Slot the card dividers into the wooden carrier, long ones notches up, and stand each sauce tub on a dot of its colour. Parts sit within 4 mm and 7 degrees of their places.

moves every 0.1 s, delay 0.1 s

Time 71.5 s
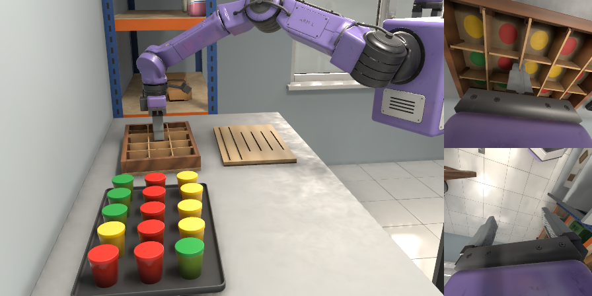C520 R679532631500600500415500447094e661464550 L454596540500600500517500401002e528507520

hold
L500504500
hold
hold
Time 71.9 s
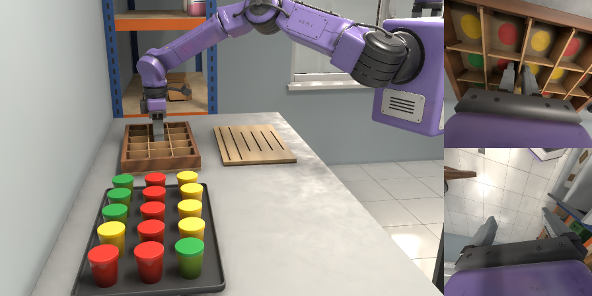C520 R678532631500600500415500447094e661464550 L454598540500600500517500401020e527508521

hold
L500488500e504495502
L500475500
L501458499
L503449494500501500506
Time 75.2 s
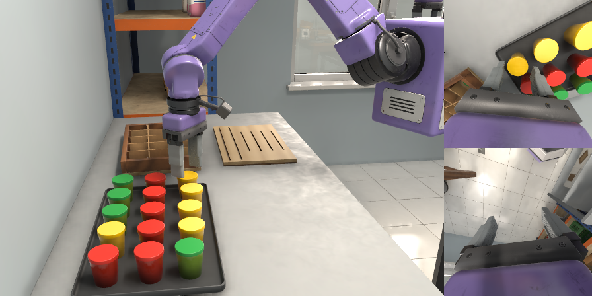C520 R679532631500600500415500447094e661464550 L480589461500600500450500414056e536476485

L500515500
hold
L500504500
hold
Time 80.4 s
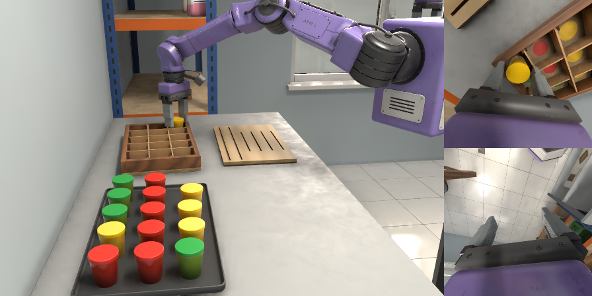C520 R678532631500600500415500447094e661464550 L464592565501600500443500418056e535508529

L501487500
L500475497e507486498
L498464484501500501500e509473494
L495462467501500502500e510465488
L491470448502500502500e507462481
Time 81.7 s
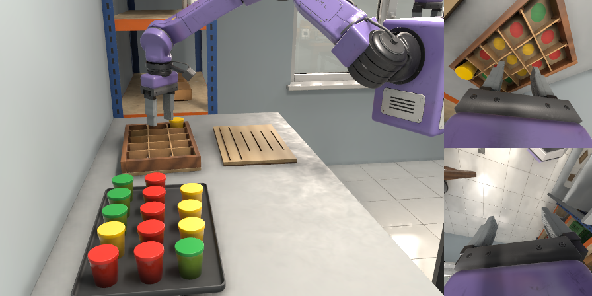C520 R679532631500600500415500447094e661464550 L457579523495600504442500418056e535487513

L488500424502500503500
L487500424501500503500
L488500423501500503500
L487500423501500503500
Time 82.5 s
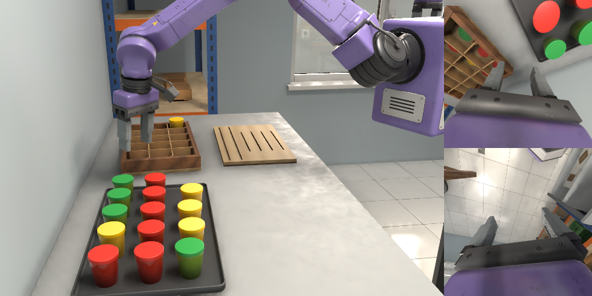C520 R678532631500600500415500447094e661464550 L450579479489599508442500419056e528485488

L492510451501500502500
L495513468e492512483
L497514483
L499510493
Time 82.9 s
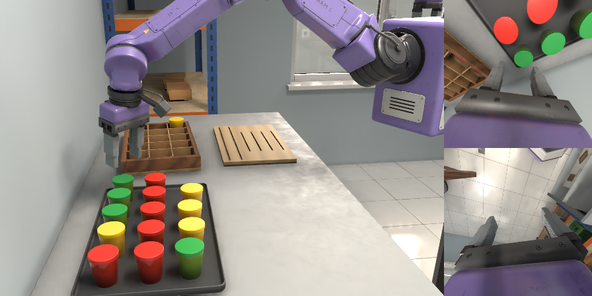C520 R678532631500600500415500447094e661464550 L447581460487599510442501419056e524488477

hold
hold
hold
hold
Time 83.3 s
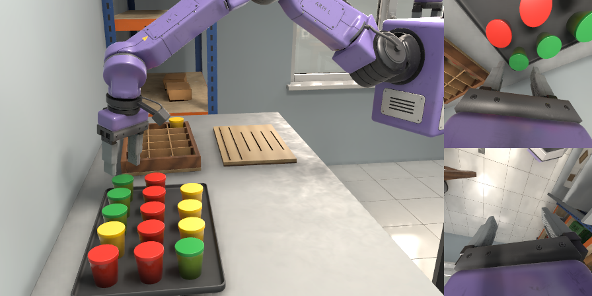C520 R678532631500600500415500447094e661464550 L446584458486599510442500419056e523490477

L499508500
L498516501
L498523500500500501500
L498524500
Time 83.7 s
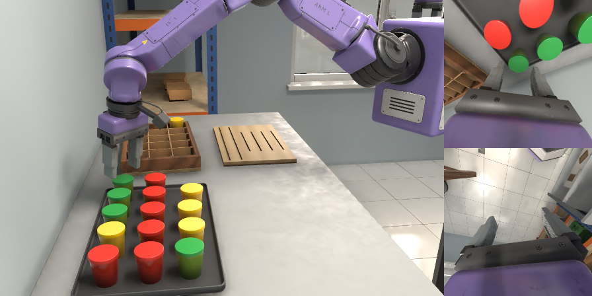C520 R679532631500600500415500447094e661464550 L446587458486599510442500419056e523491476

L499520500
L500515500
hold
hold
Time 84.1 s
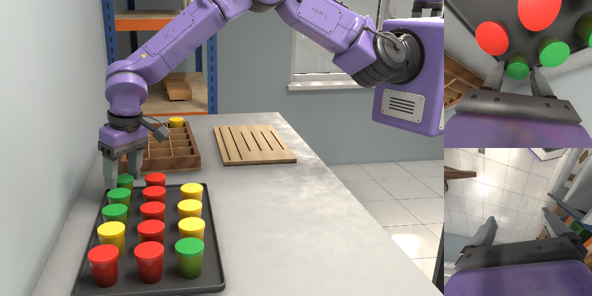C520 R678532631500600500415500447094e661464550 L445593458486598510442500419056e521494476

hold
L500501500500500500486
hold
hold
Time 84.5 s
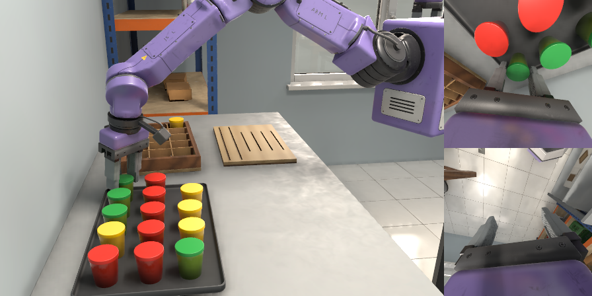C520 R678532631500600500415500447094e661464550 L445593458485598510442500419047e520494475

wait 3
L500488500
L500475500
L500456501
L501445505
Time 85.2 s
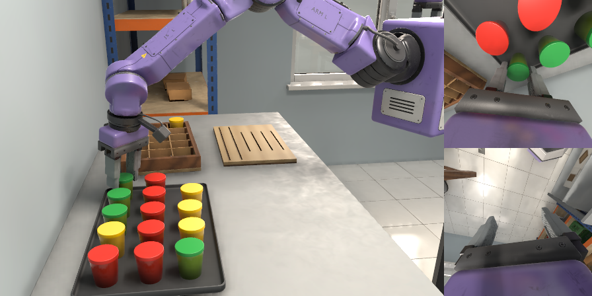C520 R678532631500600500415500447094e661464550 L445591458485598510442500419044e521493476

L502446521
L502456540
L502472557e514484535
L502484567
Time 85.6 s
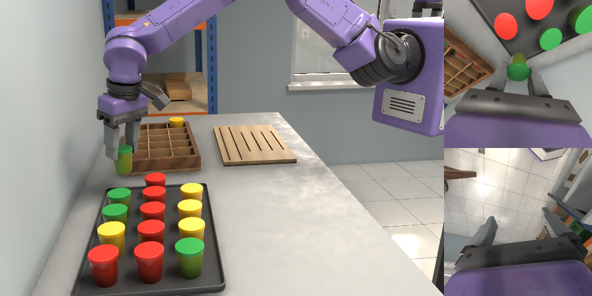C520 R679532631500600500415500447094e661464550 L446575462485598510442500419044e526486479

L503494572
L503498574
L504500574
L503500574
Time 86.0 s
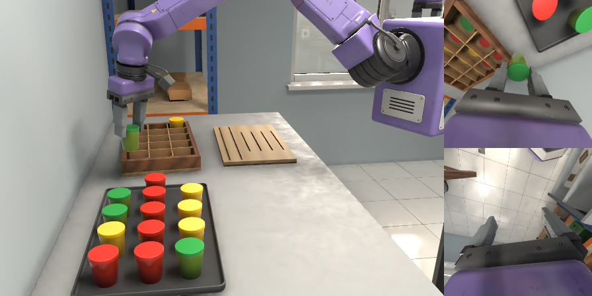C520 R678532631500600500415500447094e661464550 L446572483485598510442499419044e530483491

L503500574
L503499574e507509537
L504500574
L503500574500499500500
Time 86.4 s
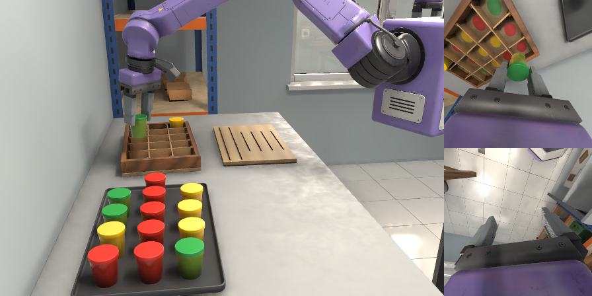C520 R678532631500600500415500447094e661464550 L447572506485598510442499419044e532484502

L504500575
L503500575
L503500574
L503500573
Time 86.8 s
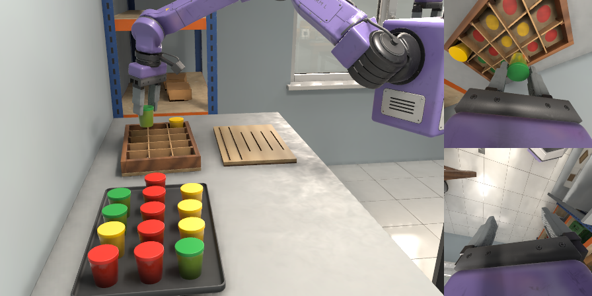C520 R678532631500600500415500447094e661464550 L448572529485598509443499418044e534488513

L503501571
L503503566
L503507557
L503510545
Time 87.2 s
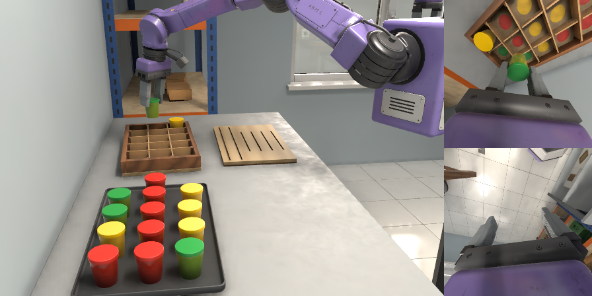C520 R678532631500600500415500447094e661464550 L449572551485599509443499418044e534496520

L502512529
L501512515
L500509505
hold
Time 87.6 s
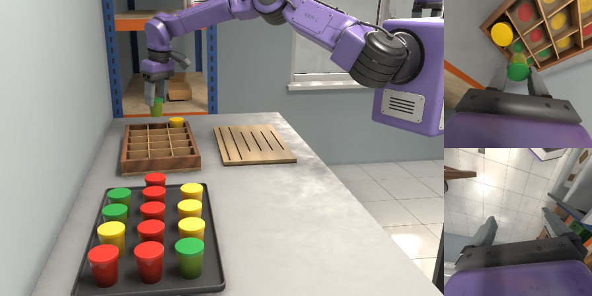C520 R678532631500600500415500447094e661464550 L450575562485599509443499418044e533503524

hold
L500500500
hold
hold
L501509500
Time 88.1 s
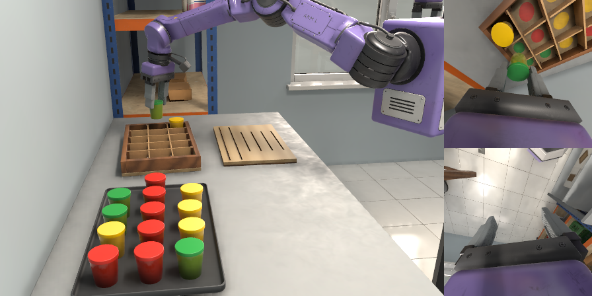C520 R678532631500600500415500447094e661464550 L449577562485598510443499418044e532503524

L502519499500501499500
L502530499e498513505
L501535499e497516506
L500533499e496517506
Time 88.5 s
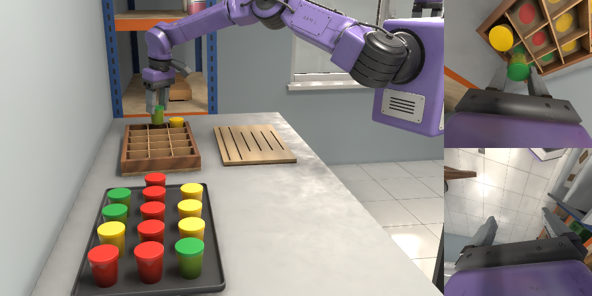C520 R679532631500600500415500447094e661464550 L450582562486599510442500418044e532505525

L500528500
L500519500
L501512500500500500512
hold
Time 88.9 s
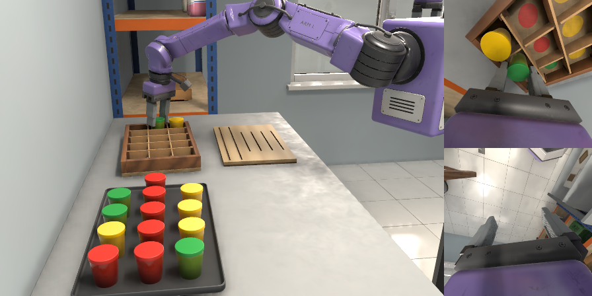C520 R678532631500600500415500447094e661464550 L450591562486599510442500419046e531510526

hold
hold
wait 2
L500487500
L500475497
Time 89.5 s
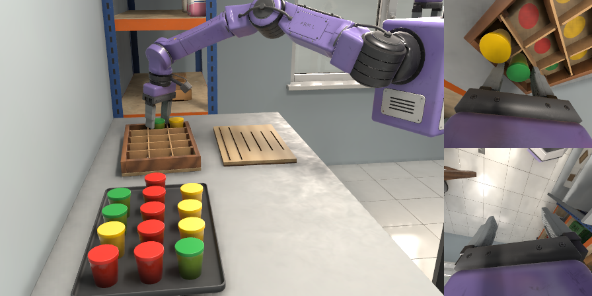C520 R678532631500600500415500447094e661464550 L450592562486599510442500419056e531511526

L499464483501500501500
L499462465
L499470446502500502500
L499482433502500502500e508459477
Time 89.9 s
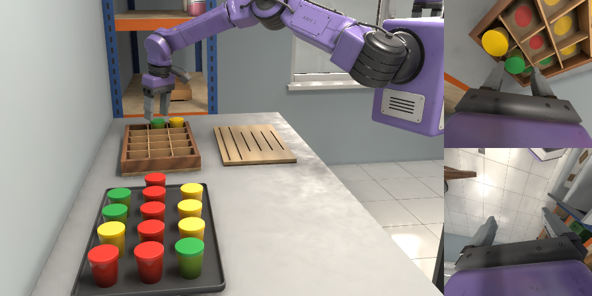C520 R678532631500600500415500447094e661464550 L450583559486598510442500419056e532504524

L499492426502500502500
L499497423501500502500
L499499422501500502500
L500500422501500503500
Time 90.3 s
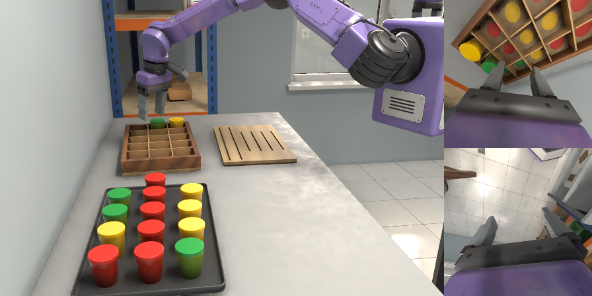C520 R678532631500600500415500447094e661464550 L449579538483598513442501419056e534492516

L500500422
L500500422501500503500e496483462
L499500422502500502500e495487461
L499500422502500502500e494490459
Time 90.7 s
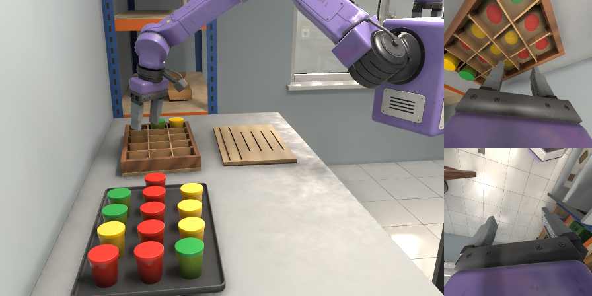C520 R679532631500600500415500447094e661464550 L449578514481597514442500419056e533485505

L499500422502500502500
L499500422501500503500
L500500422501500503500
L499500422501500503500
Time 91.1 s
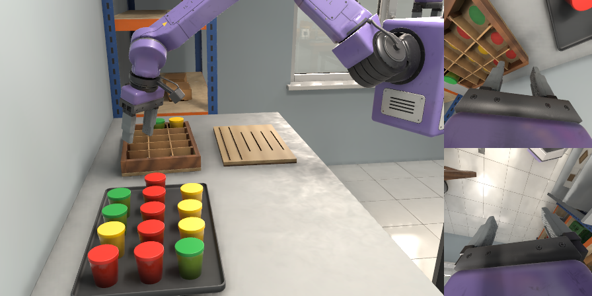C520 R678532631500600500415500447094e661464550 L448578490478596516442501419056e531482491

L500501422501500502500e495504456
L499501423502499502500e493508465
L499502425e490513475
L499503428501500502500e488516480
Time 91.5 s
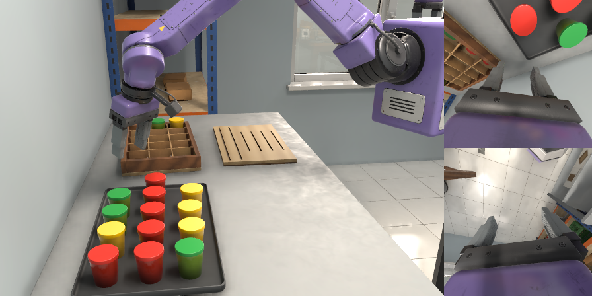C520 R679532631500600500415500447094e661464550 L448578466476595518442501419056e529482477

L499505438501500502500e487518483
L499509450501500503500e490517482
L500512467
L500513482
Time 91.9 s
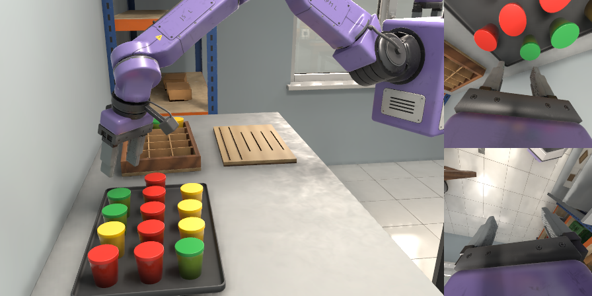C520 R678532631500600500415500447094e661464550 L447580445474594520442501419056e526487471

L500510493
L500505498
hold
hold
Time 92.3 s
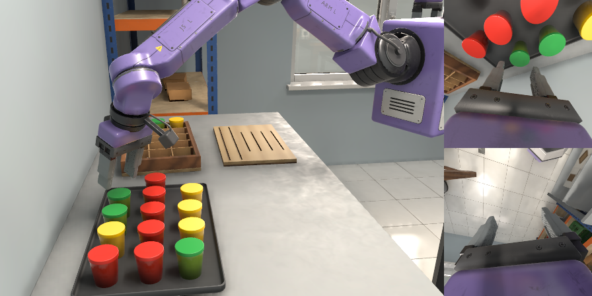C520 R678532631500600500415500447094e661464550 L447583441472594520442500419056e524490468

hold
L499508499
L499516499
L499523499
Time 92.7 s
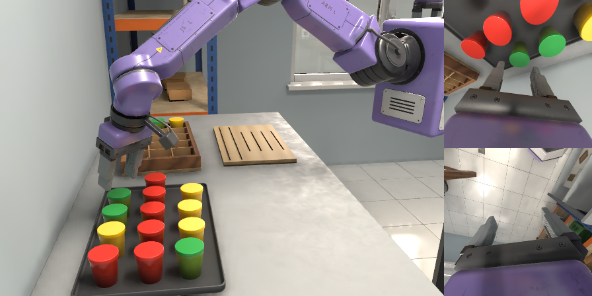C520 R679532631500600500415500447094e661464550 L447584441472594520442500419056e524490468

L499525500
L500521500
L500515501
L501508500
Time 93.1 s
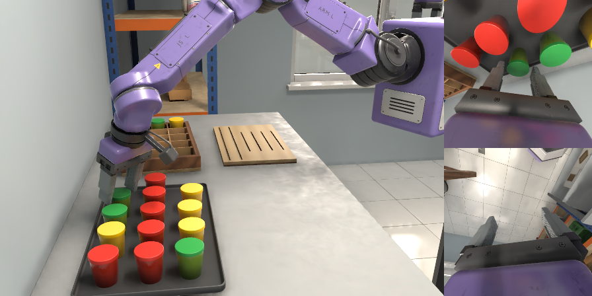C520 R678532631500600500415500447094e661464550 L447591441472594520442500419056e522493467

hold
hold
L500501500499500500486
hold
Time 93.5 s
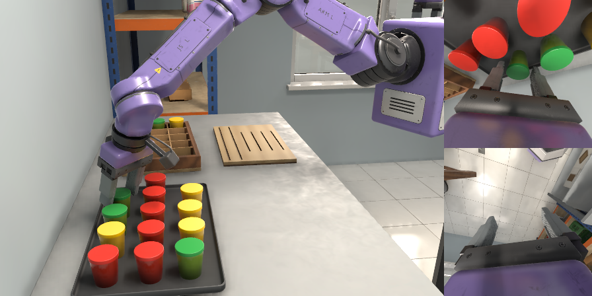C520 R678532631500600500415500447094e661464550 L447593441472594520442500419055e522494466

hold
hold
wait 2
L500488500
L500475500
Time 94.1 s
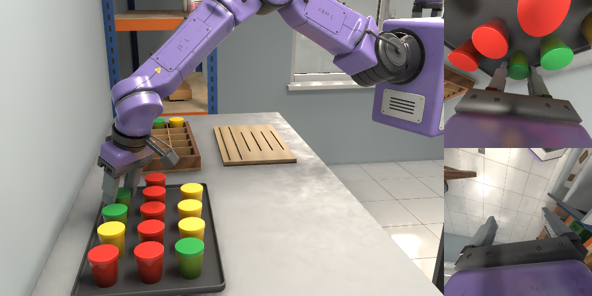C520 R679532631500600500415500447094e661464550 L447593441472594519442500419044e522494466

L499455502
L500444506e512477519
L498445523e511478531
L496456542e510481540
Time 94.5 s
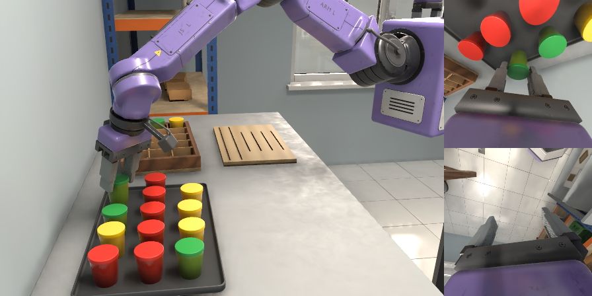C520 R678531631500600500415500447094e661464550 L447583441472594519442500419044e525489469

L494473560e509485542
L493486570e508489542
L493495574e507494541
L493498575
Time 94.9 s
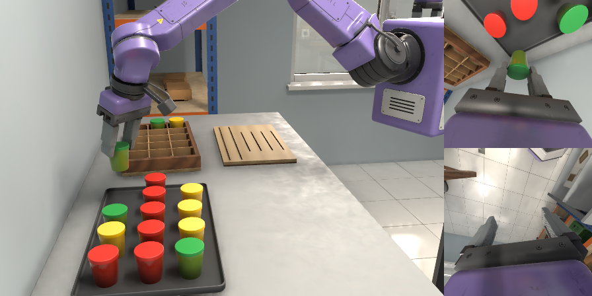C520 R678532631500600500415500447094e661464550 L446572453472594519442499419044e528484481

L493500575
L493500575501500500500
L493500575
L493500576
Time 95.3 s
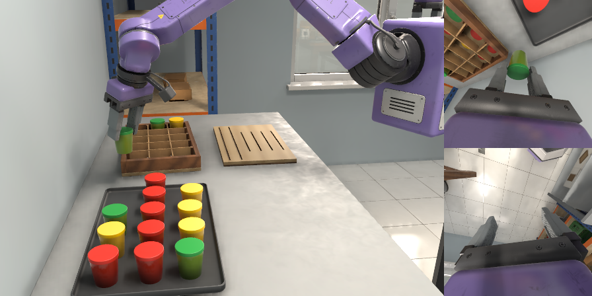C520 R678532631500600500415500447094e661464550 L443571476472594519442499419044e530483493

L493499576
L493499576
L493500575
L493500575e503518534
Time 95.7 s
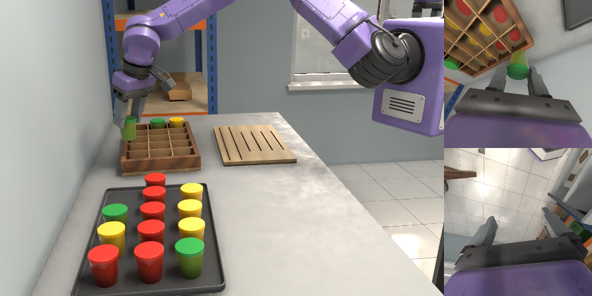C520 R678532631500600500415500447094e661464550 L441571502472594519442500418044e532485504

L492500575
L493500575
L493500575
L493500575
